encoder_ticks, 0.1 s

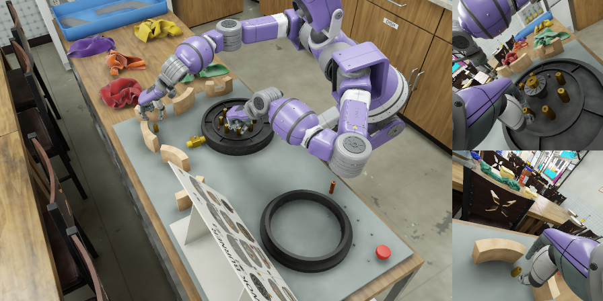R joints 129 1 -88 46 57 -76 65, 737 -4 79, 0 0 -100, 96 -28 0, 18, tips 15 23 125, 16 70 125, 6 43 74, -10 40 66. L joints 117 68 -77 133 78 -59 18, 451 133 64, 2 -1 -100, -66 75 -3, 1, tips 16 -39 123, 16 -64 125, 7 -45 63, -10 -43 56. Torso joints 258. Base. Camera 679 1052 967, -13 -68 -73, -97 23 -4
3511,2063,1052,2573,2692,1185,2783,18,15,23,125,16,70,125,6,43,74,-10,40,66,3378,2817,1174,3558,2938,1378,2258,1,16,-39,123,16,-64,125,7,-45,63,-10,-43,56,258,0,0,2048

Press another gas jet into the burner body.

3504,2064,1050,2574,2687,1190,2787,19,15,24,125,15,69,125,6,44,74,-10,40,66,3383,2815,1178,3558,2942,1376,2259,0,17,-51,119,18,-50,121,7,-45,62,-10,-42,57,258,0,0,2048
